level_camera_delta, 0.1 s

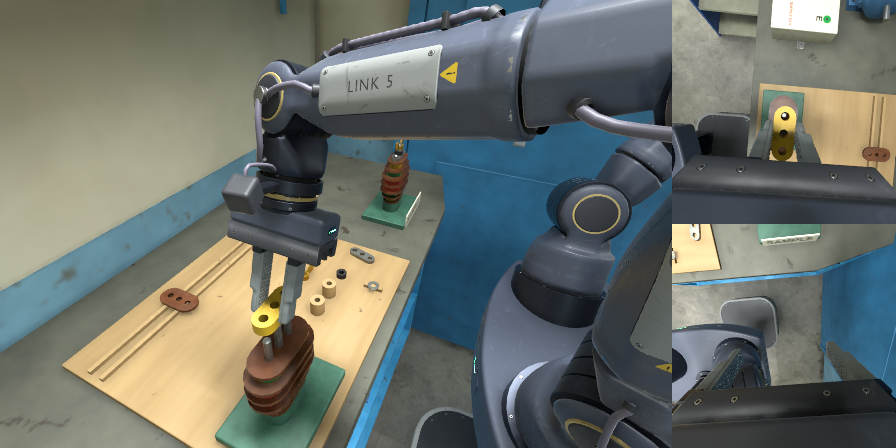R 394 246 723, 0 100 0, 42 0 91, 110. L -66 308 283, -14 94 -31, -90 0 43, 27. Base. Camera 534, 1 56 83, 100 -2 0

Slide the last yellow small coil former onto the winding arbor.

R500500500 L501501501500500500490 B500500500
